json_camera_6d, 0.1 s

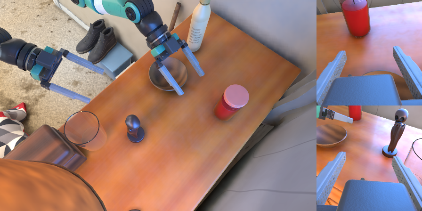R -175 -56 557, 89 39 24, -29 88 -37, 80. L 94 -71 617, 59 77 24, -72 64 -28, 80. Base. Camera 600, 1 -38 -92
{"right": {"position": [-0.175, -0.056, 0.557], "rotation": [0.359, -0.263, -0.896, -0.286, 0.882, -0.373], "gripper": 0.080}, "left": {"position": [0.094, -0.071, 0.617], "rotation": [0.370, 0.008, -0.929, -0.717, 0.639, -0.280], "gripper": 0.080}, "base": [0.000, 0.000, 0.000]}

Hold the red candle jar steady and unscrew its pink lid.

{"right": {"position": [-0.121, -0.068, 0.542], "rotation": [0.333, -0.281, -0.900, -0.261, 0.890, -0.374], "gripper": 0.080}, "left": {"position": [0.099, -0.072, 0.616], "rotation": [0.353, 0.000, -0.936, -0.729, 0.627, -0.275], "gripper": 0.080}, "base": [0.000, 0.000, 0.000]}
